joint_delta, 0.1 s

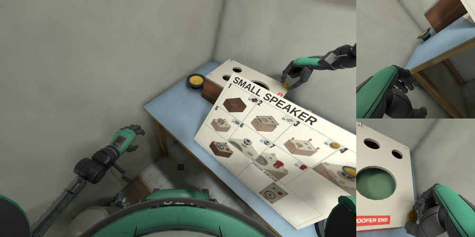R joints 110 78 -115 86 101 -43 -13, 546 -457 155, -1 -1 -100, 96 28 -1, 17, tips 17 24 124, 15 66 125, 6 44 72, -10 41 65, -21 40 59. L joints -31 33 -7 128 14 -22 7, 369 166 -6, 39 -15 -91, -84 35 -41, 46, tips 15 -17 124, 21 -77 125, 4 -77 125, -13 -77 121, -27 -79 109. Torso joints 264. Base. Head 0 50. Camera 122 -10 528, 56 1 -83, 0 -100 -1

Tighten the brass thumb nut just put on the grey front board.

R500500500500500500500499t487502500i512498500m500500499r500500500l500500500 L500500500500500500500501t500500500i500499501m501500500r500500500l500500500 B500500500
